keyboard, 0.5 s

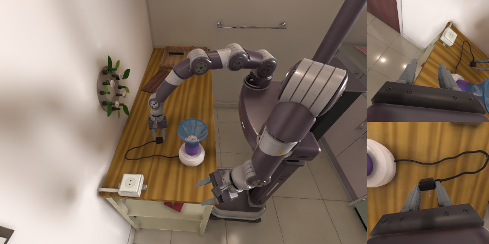R -147 804 605, -2 97 -25, -98 -7 -18, 39. L 61 656 239, -63 78 2, -27 -25 93, 53. Base. Camera 897, -1 75 66, 100 1 0

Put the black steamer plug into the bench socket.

R> a26 r22 s42 k17 e10 j5 x10 L> a78 f33 w75 i14 e9 j7
